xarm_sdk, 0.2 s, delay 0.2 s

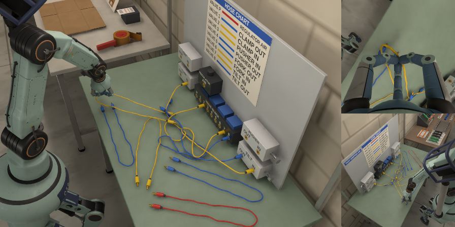R 183 395 92, -3 37 -93, 85 50 17, 2, tips 0 -8 134, 8 5 134, -9 4 134. Base. Camera 485 -798 1105, 1 72 -70, 100 -2 0
arm.set_servo_cartesian([182.8, 394.8, 92.0, 169.7, -19.6, 123.9])
arm.set_gripper_position(13)
arm.move_thumb(0.0, -7.9, 133.8)
arm.move_index(8.4, 5.1, 134.0)
arm.move_middle(-8.5, 4.5, 133.6)
base.move(0.0, 0.0, 0.0)

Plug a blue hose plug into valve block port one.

arm.set_servo_cartesian([176.5, 409.9, 91.0, 169.0, -20.4, 124.2])
arm.set_gripper_position(0)
arm.move_thumb(0.0, -3.3, 130.5)
arm.move_index(2.5, 0.9, 129.6)
arm.move_middle(-2.9, 1.9, 129.9)
